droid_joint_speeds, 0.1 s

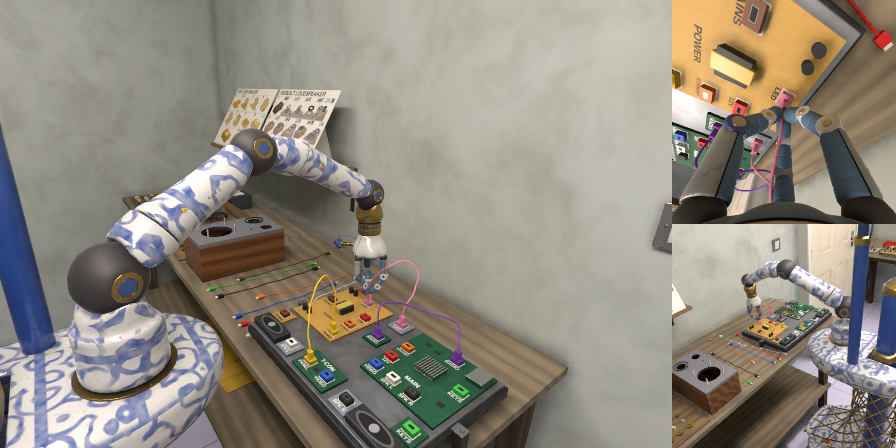R joints -18 55 -24 67 14 63 -1, 638 24 98, -3 -12 -99, 100 -4 -3, 1, tips 0 -10 147, 7 5 146, -7 3 146. Torso joints 564. Base. Camera 17 -637 588, 57 75 -33, 80 -60 2

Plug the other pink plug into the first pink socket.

[0.01, -0.05, 0.00, 0.07, 0.02, -0.06, -0.04, 1.00, 0.000, 0.000, 0.000, 0.000, -0.004, 0.010, 0.000, 0.000, 0.000, 0.000, 0.000, 0.000, 0.00]
